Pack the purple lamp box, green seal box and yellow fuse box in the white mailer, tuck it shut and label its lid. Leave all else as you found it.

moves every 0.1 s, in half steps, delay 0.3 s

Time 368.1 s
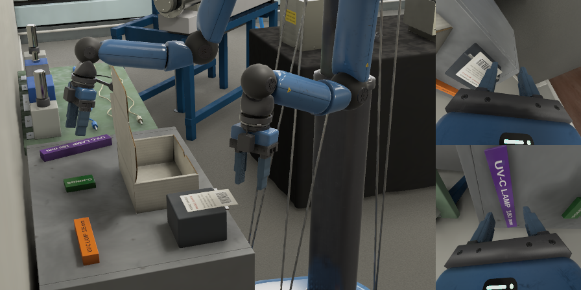C524 R394687690477596485555500416062e485635720 L514675581492599488585500447045e576641639

R496530498
R498522499
R500512500
hold
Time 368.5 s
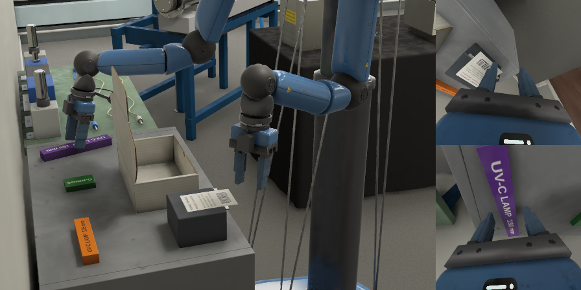C524 R393698690477596485553499415061e483634720 L514675581492599488585500447045e576641639

hold
hold
hold
R509474504502498501500
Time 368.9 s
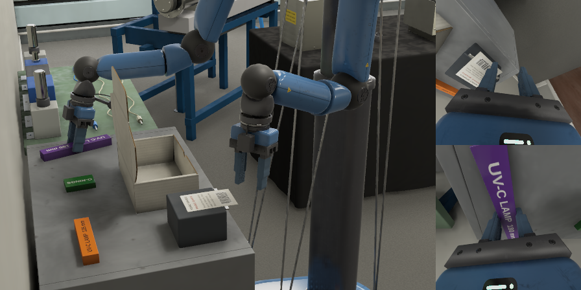C524 R393700689477596485553499415033e482634719 L514675581492599488585500447045e576641639

R524450510
R551454519504494502500
R579468528507490503500
R600476534510486502500
R611478535508484501500
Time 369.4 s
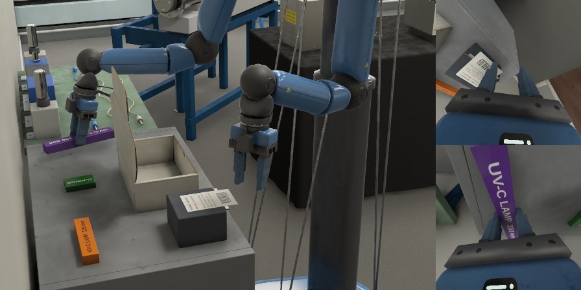C524 R398692692477596486555501417033e489637721 L514675581493599488585500447045e576641639

R613474529507484503500
R615470521506480502500
R614466506504474502500
R609462486501466503500
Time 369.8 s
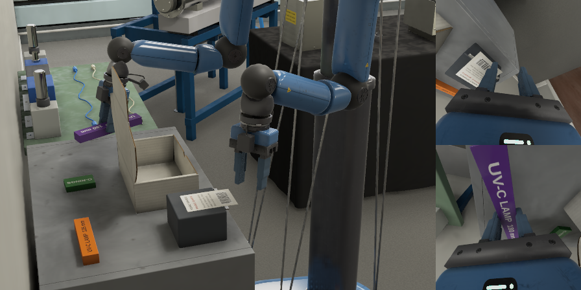C524 R422686699476597490564508424033e512641728 L514675581492599488585500447045e576641639

R598460456497456503500
R582460426492450503500
R560468401491448501500
R540478385493448497500
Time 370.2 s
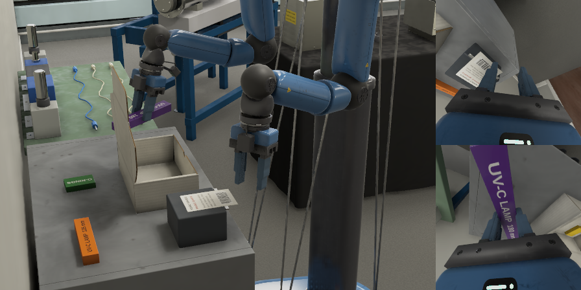C524 R446678696477596484581511443033e531639735 L514675581492599488585500447045e576641639

R528488378496450494500
R523496375498452495500
R523500375500452494500
R524504382501452492500
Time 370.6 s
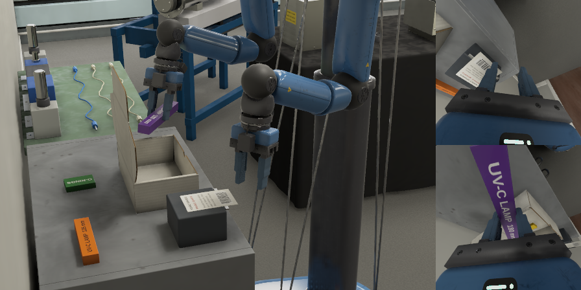C524 R456673672486595473597508477033e524640736 L514675582492599488585500447045e576641639

R521504394501456492500
R520504409502462494500
R516502429502470494500
R511500453502478496500
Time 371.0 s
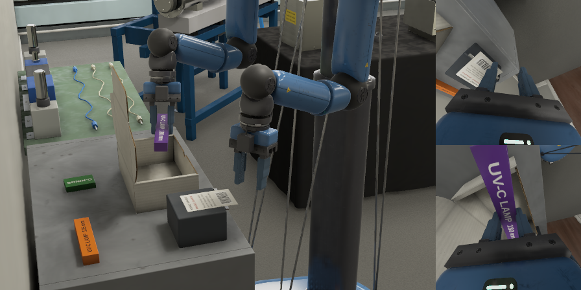C524 R461673647501596472599503512033e510640722 L514675581492599488585500447045e576641639

R505498476
hold
R502498501498500499500
hold
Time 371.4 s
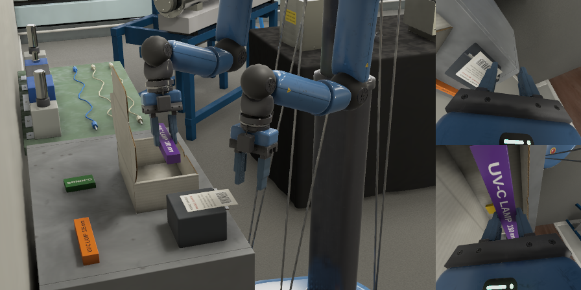C524 R464674636507596474596500529033e504639714 L514675581492599488585500447045e576641639

R500504500
R500528500
R502552501
R504564502500498500500
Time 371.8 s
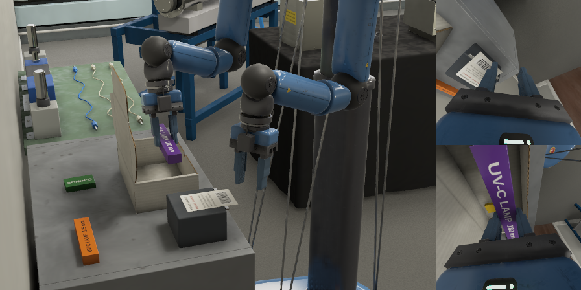C524 R464674636508596473596500529033e505639714 L514675581492599488585500447045e576641639

R504566502
R502562501
R500556500
R500544500
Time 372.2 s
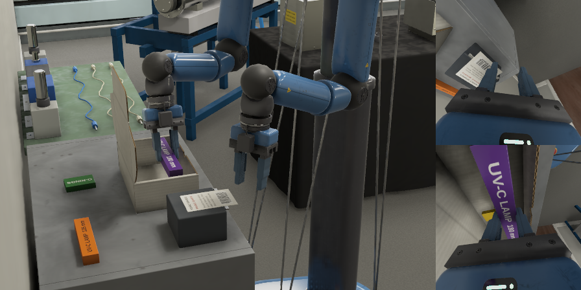C524 R464688636508596474596500530033e506639716 L514675581492599488585500447045e576641639

R500534500500500500510
R500518500
hold
hold
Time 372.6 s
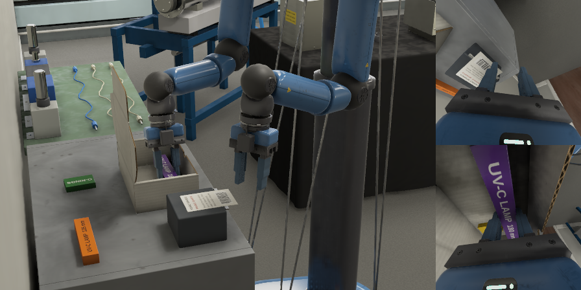C524 R464698636508596474596500530033e506639716 L514675581492599488585500447045e576641639

hold
hold
hold
hold
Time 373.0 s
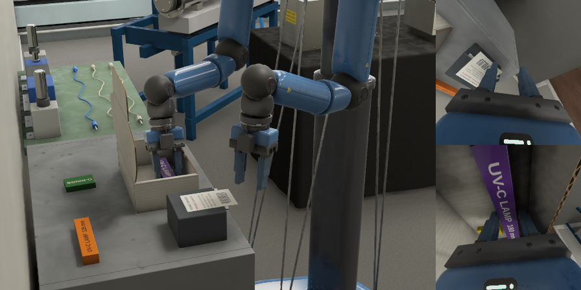C524 R464699636508596474596500530043e506639716 L514675581492599488585500447045e576641639

R500458500
R500414500
R500400500
R498400499498500504500
R493392497491500518500
R487386495485500531500
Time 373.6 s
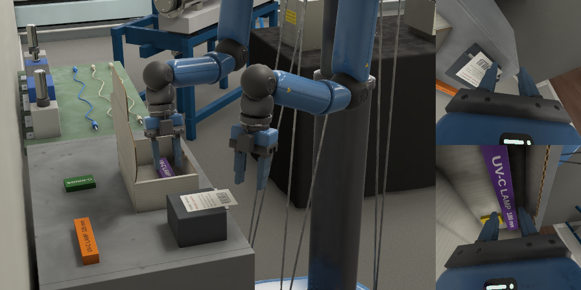C524 R464684636508596473596500530043e506639716 L514675581492599488585500447045e576641639

R484380496480502537500
R482376497475502540500
R475376498475502535500
R467378497476504531500
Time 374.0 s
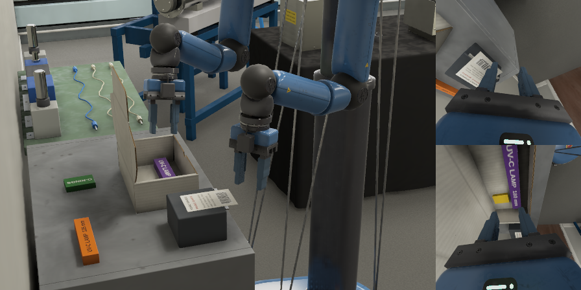C524 R462659635488592463593523528043e508640717 L514675581492599488585500447045e576641639

R452384491479504526500
R434392486481504520540
R419410482487502512540
R407428479493500506540
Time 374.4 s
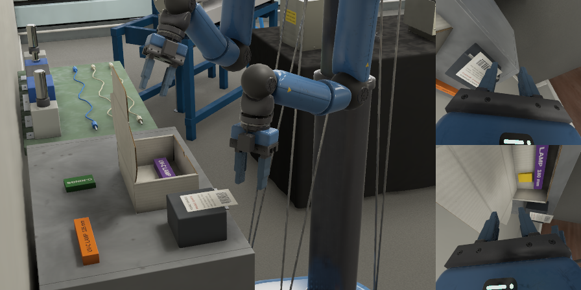C524 R454632634467579448585549519043e506639714 L514675582492599488585500447045e576641639

R396450484497498501540
R392474489502496496540
R399518493507494488540
R412560499510492480540
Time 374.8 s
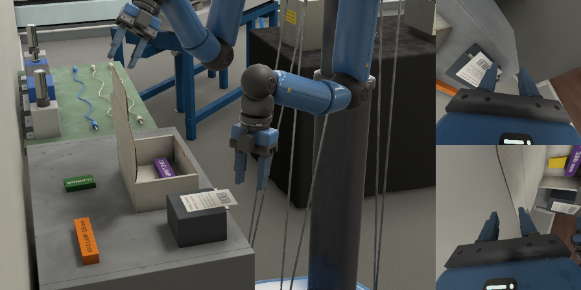C524 R434616630463573443583554516043e491633702 L514675581492599488585500447045e576641639

R434590503512492477540
R455608505512492475540
R469618507512494475530
R475620507512496477500
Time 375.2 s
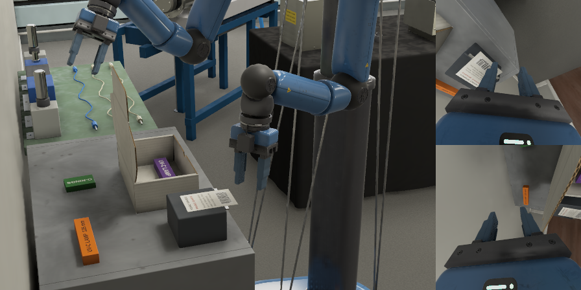C524 R414626629476581447588541524064e478627699 L514675581492599488585500447045e576641639

R481620510509496478500
R485620511509496478500
R488620513510496480500
R494614515509496482500
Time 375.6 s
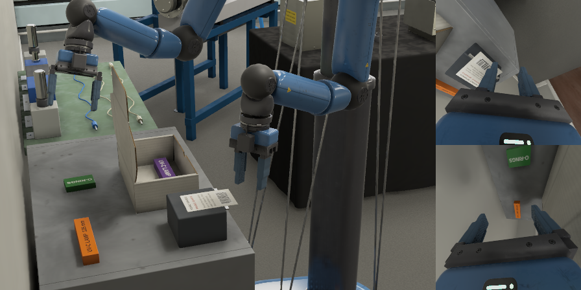C524 R408652631495588453593522531094e474626701 L514675581492599488585500447045e576641639

R501600518507498483500
R505580519506498485500
R505556515506500491500
R505532509504500495500
